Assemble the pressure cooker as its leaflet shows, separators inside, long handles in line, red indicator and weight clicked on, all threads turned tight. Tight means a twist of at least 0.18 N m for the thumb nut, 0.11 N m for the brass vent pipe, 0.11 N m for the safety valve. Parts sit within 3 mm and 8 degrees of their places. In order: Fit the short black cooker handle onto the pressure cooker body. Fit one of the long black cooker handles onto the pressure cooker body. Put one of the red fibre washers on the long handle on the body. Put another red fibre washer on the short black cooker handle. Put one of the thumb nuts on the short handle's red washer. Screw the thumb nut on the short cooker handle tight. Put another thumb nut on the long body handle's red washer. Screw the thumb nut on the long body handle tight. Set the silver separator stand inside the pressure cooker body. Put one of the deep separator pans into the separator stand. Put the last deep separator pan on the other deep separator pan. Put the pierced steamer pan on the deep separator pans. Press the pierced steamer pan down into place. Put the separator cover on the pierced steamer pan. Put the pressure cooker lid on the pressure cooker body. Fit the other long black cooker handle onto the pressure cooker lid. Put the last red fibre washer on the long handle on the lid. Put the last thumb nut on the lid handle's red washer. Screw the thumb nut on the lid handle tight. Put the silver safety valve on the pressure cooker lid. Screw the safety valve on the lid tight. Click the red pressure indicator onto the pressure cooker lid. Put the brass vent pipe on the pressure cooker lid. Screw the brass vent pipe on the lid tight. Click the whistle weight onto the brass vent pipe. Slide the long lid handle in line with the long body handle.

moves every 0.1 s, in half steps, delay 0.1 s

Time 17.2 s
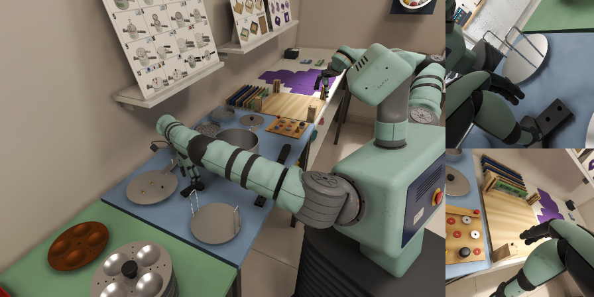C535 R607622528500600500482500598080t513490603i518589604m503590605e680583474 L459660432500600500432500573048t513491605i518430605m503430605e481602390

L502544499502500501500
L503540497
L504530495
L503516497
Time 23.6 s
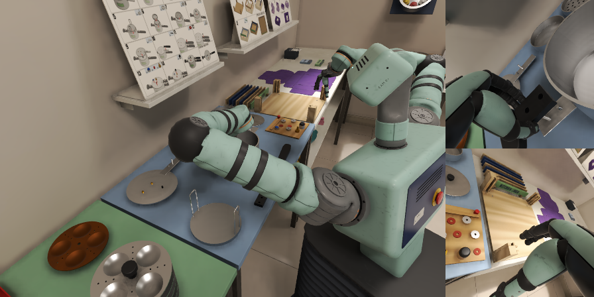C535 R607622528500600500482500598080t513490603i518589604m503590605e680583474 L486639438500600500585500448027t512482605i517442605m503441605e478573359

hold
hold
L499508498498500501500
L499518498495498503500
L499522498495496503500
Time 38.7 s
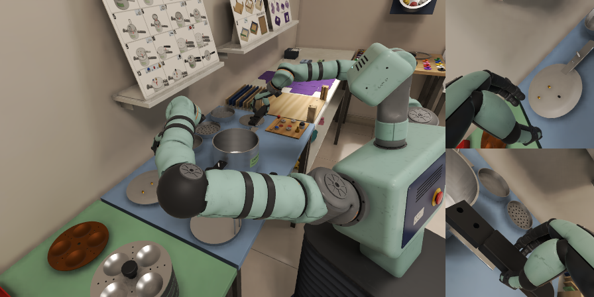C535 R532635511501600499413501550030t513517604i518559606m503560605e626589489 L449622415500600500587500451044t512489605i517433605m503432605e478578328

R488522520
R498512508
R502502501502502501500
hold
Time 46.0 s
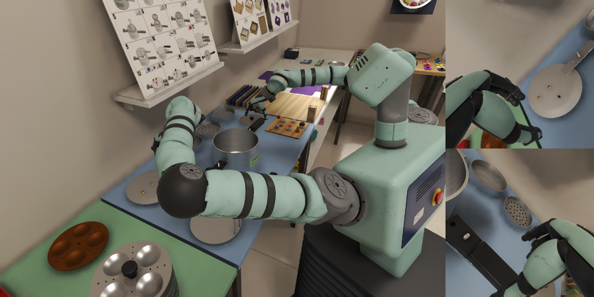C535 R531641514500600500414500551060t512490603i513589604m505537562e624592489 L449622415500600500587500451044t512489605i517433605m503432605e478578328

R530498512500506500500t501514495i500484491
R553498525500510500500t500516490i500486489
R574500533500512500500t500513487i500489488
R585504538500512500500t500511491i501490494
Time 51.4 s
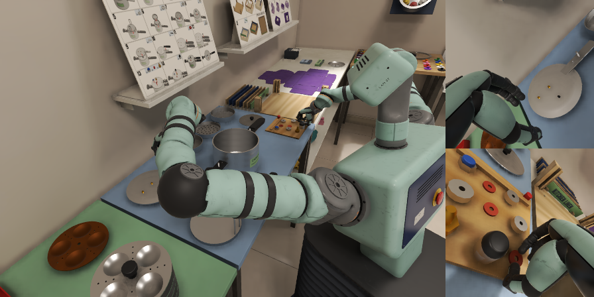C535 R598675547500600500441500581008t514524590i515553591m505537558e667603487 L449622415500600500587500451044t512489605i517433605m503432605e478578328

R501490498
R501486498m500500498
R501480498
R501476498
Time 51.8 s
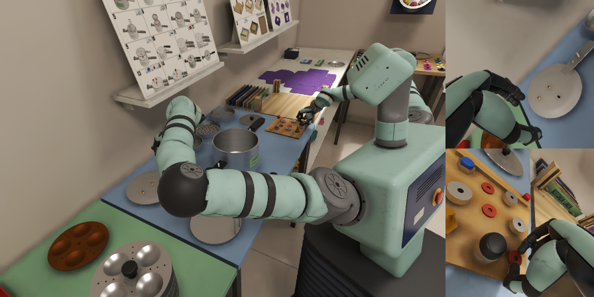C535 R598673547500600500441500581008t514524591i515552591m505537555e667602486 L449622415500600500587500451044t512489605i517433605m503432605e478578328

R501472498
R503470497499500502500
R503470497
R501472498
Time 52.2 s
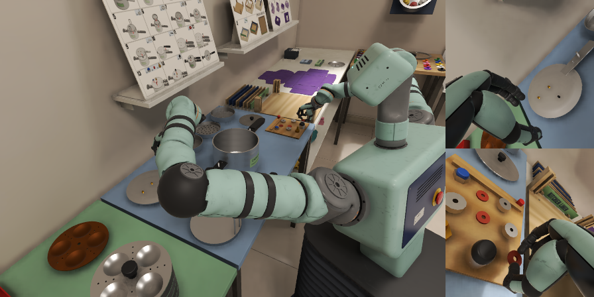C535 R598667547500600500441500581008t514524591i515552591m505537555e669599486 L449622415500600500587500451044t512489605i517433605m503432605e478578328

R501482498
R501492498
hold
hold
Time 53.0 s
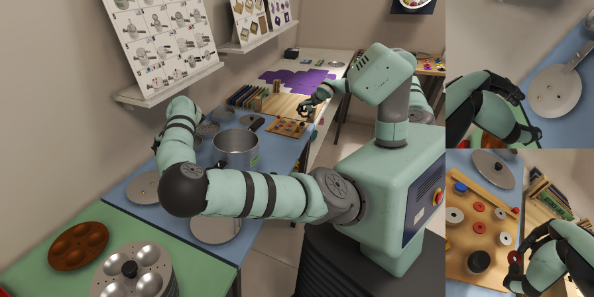C535 R595661545499600500441500581008t514524591i515552591m505537555e668597485 L449622415500600500587500451044t512489605i517433605m503432605e478578328

R449464465
R444466462
R444470462
R442472461
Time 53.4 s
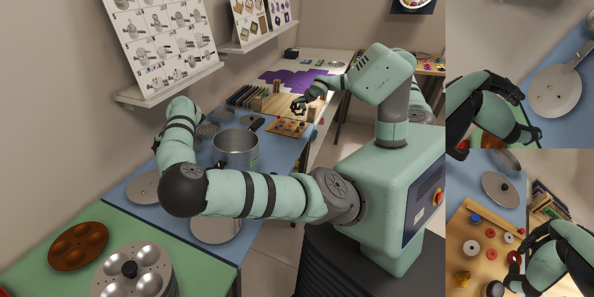C535 R581653536499600500441500581008t514524591i515552591m505537555e663595487 L449622415500600500587500451044t512489605i517433605m503432605e478578328

R442474461
R442478461
R440480461
R440480461
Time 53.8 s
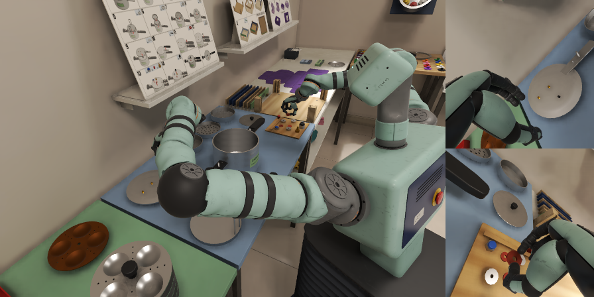C535 R568649528499600500441500581008t514524591i515552591m505537555e654593489 L449622415500600500587500451044t512489605i517433605m503432605e478578328

R442482461
R440482461
R440484461
R441484459500500500500t501504499i500496499m500501499
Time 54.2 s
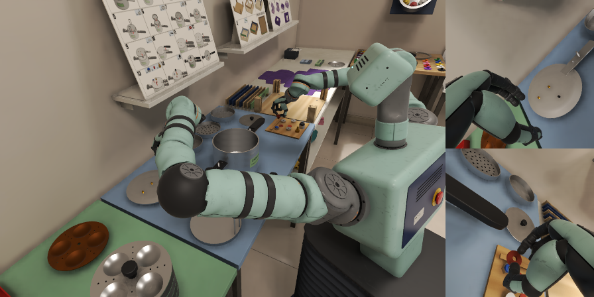C535 R556646521500600500441500581008t514524591i515552591m505537555e643592490 L449622415500600500587500451044t512489605i517433605m503432605e478578328

R441486459
R440488461
R440488461
R442488461
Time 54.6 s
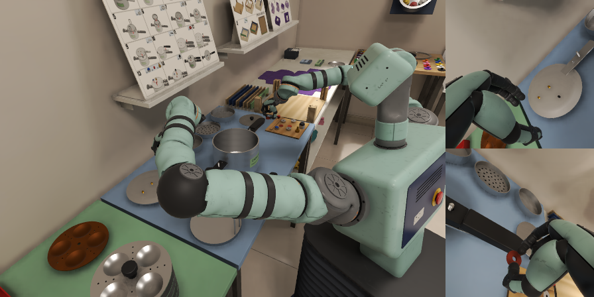C535 R540644511500600500441500581008t515524591i515552592m505538554e630590490 L449622415500600500587500451044t512489605i517433605m503432605e478578328

R442490461
R442492461502502501500
R444494462
R451494466
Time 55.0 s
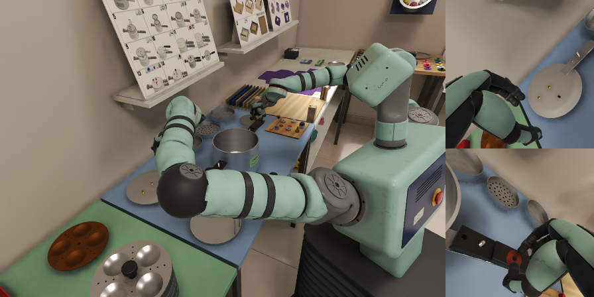C535 R528643503500600500442500581008t515524591i515552592m505538554e617589487 L449622415500600500587500451044t512489605i517433605m503432605e478578328

R465496476
R481496485
R494496492
hold
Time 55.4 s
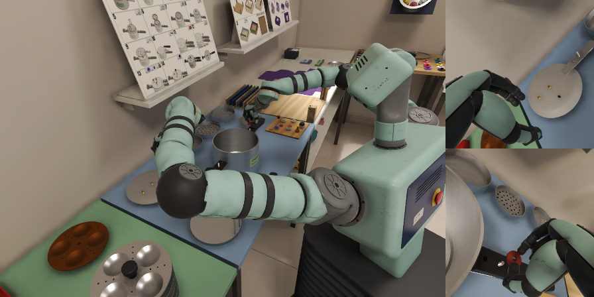C535 R523643500500600500442500581008t515524591i515552592m505538554e611589485 L449622415500600500587500451044t512489605i517433605m503432605e478578328

hold
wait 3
R506498502
hold
hold
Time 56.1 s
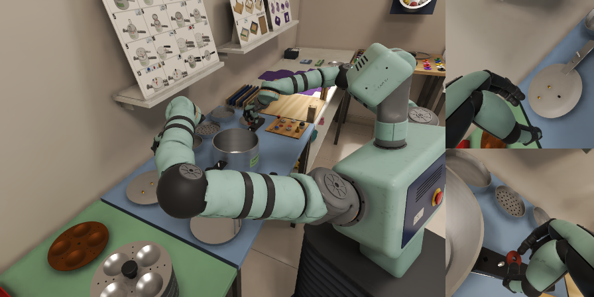C535 R523643500500600500442500581008t515524591i515552592m505538554e612589485 L449622415500600500587500451044t512489605i517433605m503432605e478578328

hold
R502506499
R502518501
R501522502
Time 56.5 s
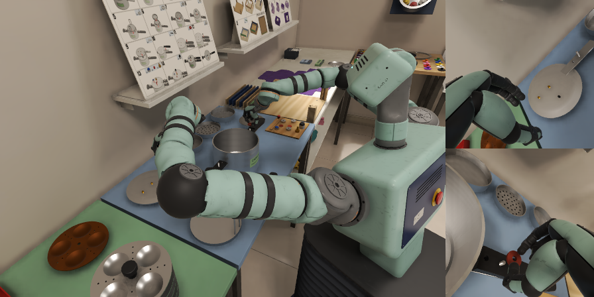C535 R523645500500600500442500581008t515524591i515552592m505538554e611590485 L449622415500600500587500451044t512489605i517433605m503432605e478578328

R501522502498500499500
R502514501
R501506498
hold
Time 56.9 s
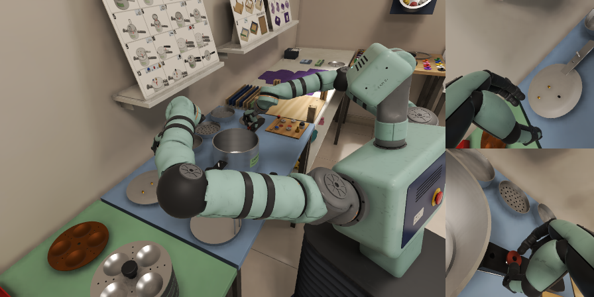C535 R522649500500600499442501581008t515524591i515552592m505538554e611592485 L449622415500600500587500451044t512489605i517433605m503432605e478578328

hold
R505500497
hold
hold
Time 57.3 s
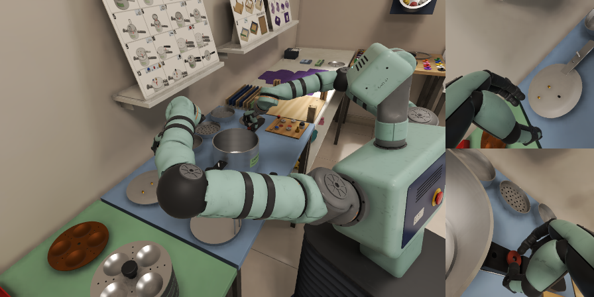C535 R523649500500600499442501581008t515524591i515552592m505538554e611593485 L449622415500600500587500451044t512489605i517433605m503432605e478578328

R504498499
R506498502
R504498501
R502500501
hold
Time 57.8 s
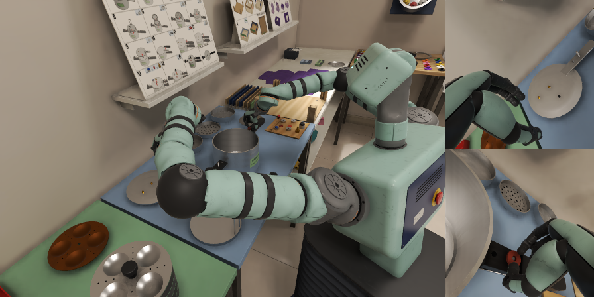C535 R523650500500600499442501581008t515524591i515552592m505538554e611593485 L449622415500600500587500451044t512489605i517433605m503432605e478578328

R502500501
hold
R502498499
R502498499
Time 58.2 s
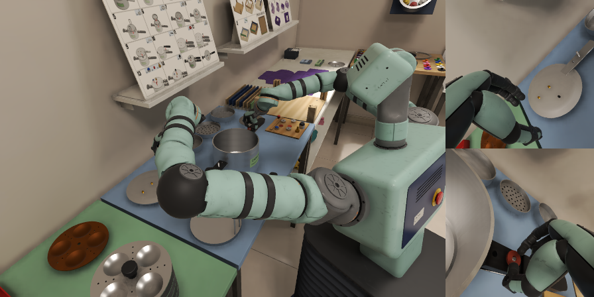C535 R523650500500600500442501581008t515524591i515552592m505538554e611593485 L449622415500600500587500451044t512489605i517433605m503432605e478578328

hold
hold
R504504499
R502510499
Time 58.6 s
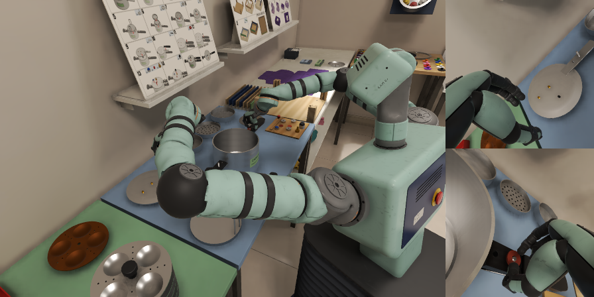C535 R523651500500600500442501581008t515524591i515552592m505538554e611593485 L449622415500600500587500451044t512489605i517433605m503432605e478578328

R502508501
R502504501t500503498
Rt500501500i500499500
Rt500499500i500501500
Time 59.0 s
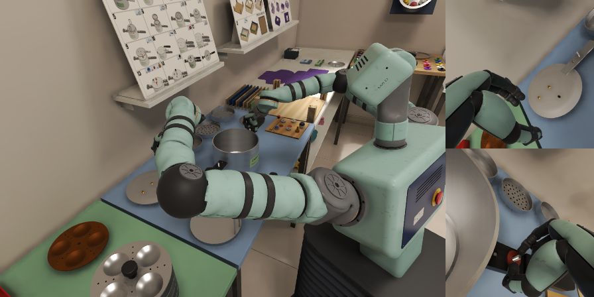C535 R522652500500600499442501581008t515524591i515552592m505538554e610594485 L449622415500600500587500451044t512489605i517433605m503432605e478578328

R504498499t500498500i500502500
Rt500497500i500503500
Rt499495501i499507500m500499502
Rt499492501i499510500m500500505
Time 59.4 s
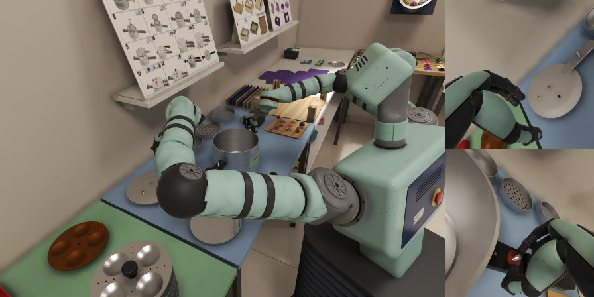C535 R523653500500600499442501581013t515521591i515555592m505538554e611594486 L449622415500600500587500451044t512489605i517433605m503432605e478578328

Rt499494500m500499506
Rt499497499m500500506
hold
R502496501
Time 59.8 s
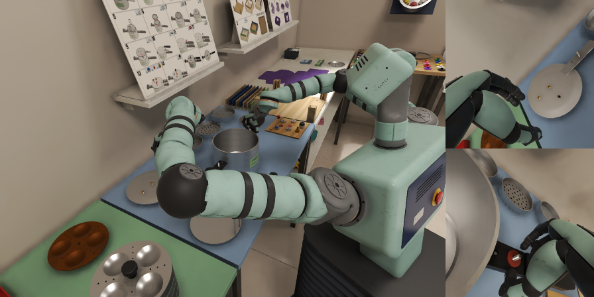C535 R523653500500600499442501581022t514515591i514563592m505537561e611594486 L449622415500600500587500451044t512489605i517433605m503432605e478578328

R502490501m500500501
R502480499m500500501
R502468499
R504460499
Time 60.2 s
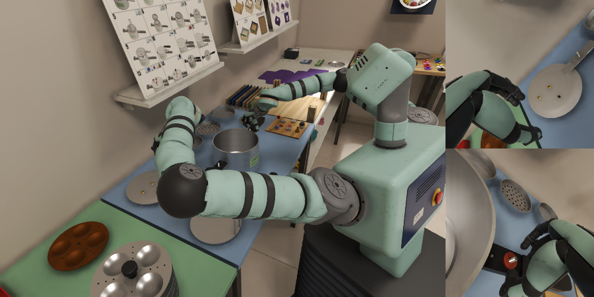C535 R522649500500600500442500581022t513515591i514563592m505537562e611592485 L449622415500600500587500451044t512489605i517433605m503432605e478578328

R504458499
R502460499
R502474499
hold
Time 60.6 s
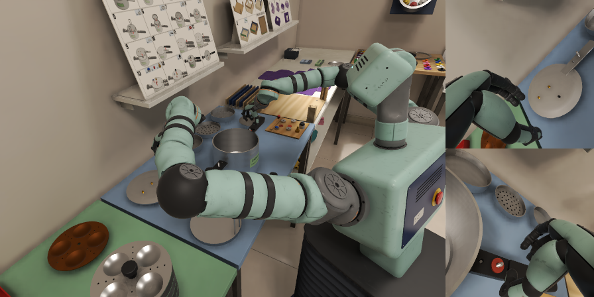C535 R523642500500600500442500581022t513515591i514563592m505537562e611588484 L449622415500600500587500451044t512489605i517433605m503432605e478578328

hold
hold
B500502504
B501507515
B502513530
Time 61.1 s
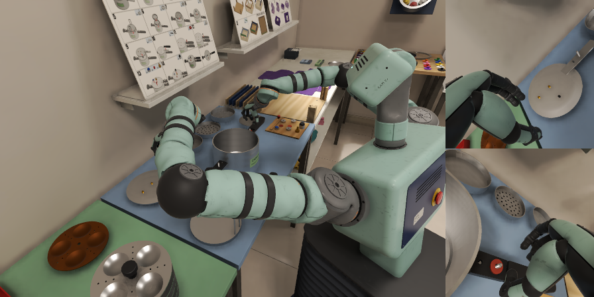C535 R521642500500600499441501581022t513515591i514563592m505537562e608588484 L448622413499600500588500452044t512489605i517433605m503432605e477578325

B503520545
B504525556
B504528564
B503530568
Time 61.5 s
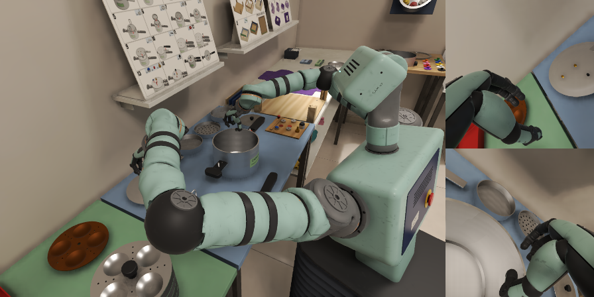C535 R493642481500600499430501571022t513515591i514563592m505537562e578588477 L433622385500600500594500465044t512489605i517433605m503432605e476578299

R505494497 B503530567
B504528563
B503523554
B502518541
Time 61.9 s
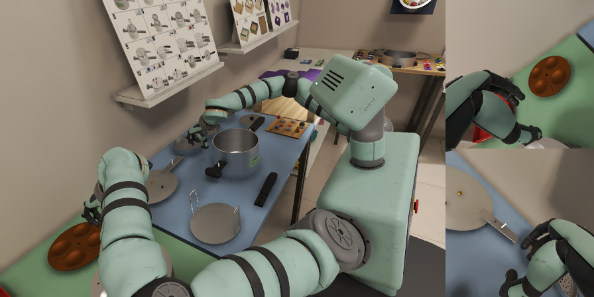C535 R461641448501600500417500556022t513515591i514563592m505537562e547588464 L421622343500600501599500485044t512489605i517433605m503432605e480578269

B502512527
hold
hold
hold
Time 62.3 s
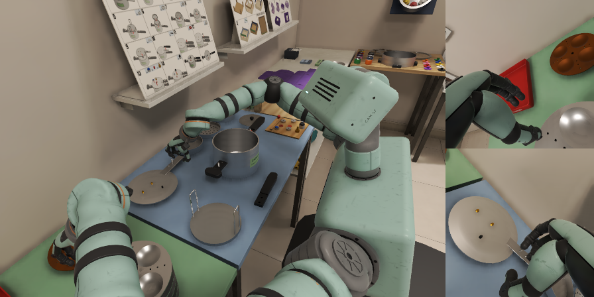C535 R452642437500600500413501550022t513515591i514563592m505537562e539588460 L419622329500600500600500491044t512489605i517433605m503432605e481578262

hold
hold
hold
hold
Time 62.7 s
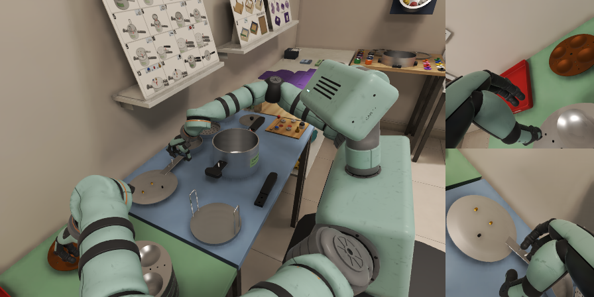C535 R452642437500600500413501550022t513515591i514563592m505537562e539588459 L419622329500600500600500491044t512489605i517433605m503432605e482578262

hold
hold
R514490510500506500500t500502499i500498499
R528482520500514500500t500505499i500495499m500500499
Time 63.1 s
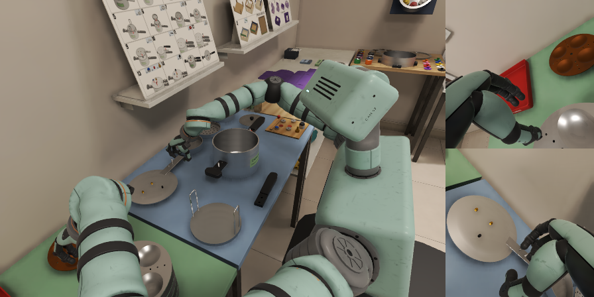C535 R452641438500600500414501551022t513515591i514563592m505537562e540588460 L419622330500600500600500491044t512489605i517433605m503432605e482578262

R548476536500524500500t500502499i500498499m500499500
R569474552500532500500i500500501
R582478564500538500500i500502500m500500501
R585482569501540498500 L504496501
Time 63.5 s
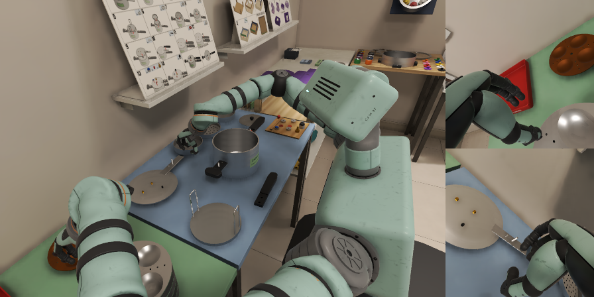C535 R464637447499600499426500567018t513518590i514561591m505536562e550582467 L419622329500600500600500491044t512489605i517433605m503432605e482578262

R585488569501540498500
R585490567501542498500
R587492568501542498500
R587494568501542496500
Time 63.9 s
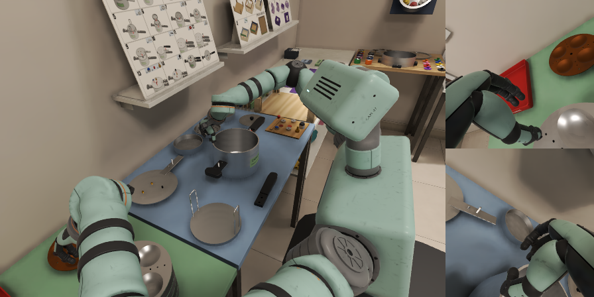C535 R482635462499600499450500587019t513518590i514562591m505537563e565578473 L419622329500600500600500491044t512489605i517433605m503432605e482578262

R587496570501542498500
R587498570499540498500
R587500568499540498500
R585500567501542498500
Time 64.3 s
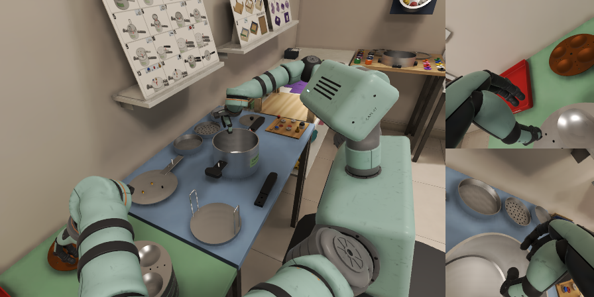C535 R503635479499600499483501598019t513518590i514562591m505537563e579578477 L419622330500600500600500491044t512489605i517433605m503432605e482578262

R585502567501542496500
R585504567501542498500
R585506569501542498500
R587508568501540498500
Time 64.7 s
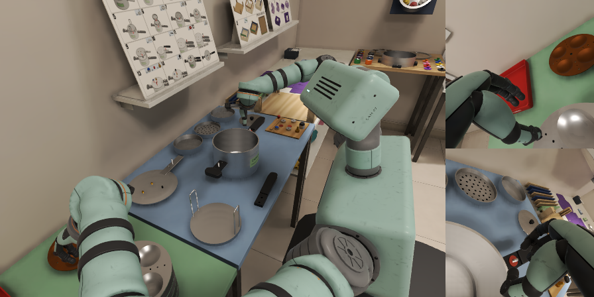C535 R521636494499600499514501599019t513518590i514562591m505537563e592579479 L419622330500600500600500491044t512489605i517433605m503432605e481578262

R587510568501540498500
R585512567501542498500
R585512567501542498500
R585514567501542498500
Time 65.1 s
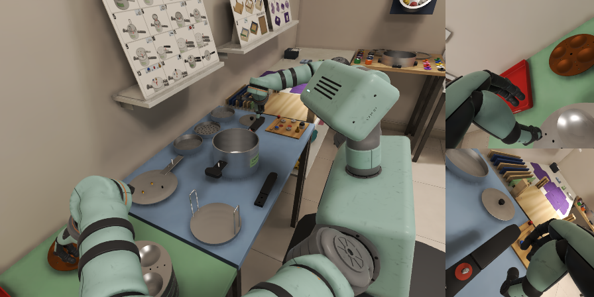C535 R537639508499600499540501591019t513518590i514562591m505537563e603583479 L420622330500600500600500491044t512489605i517433605m503432605e481578262

R583518567502540499500
R583520567502540499500
R584522565501542498500
R582526564501542498500
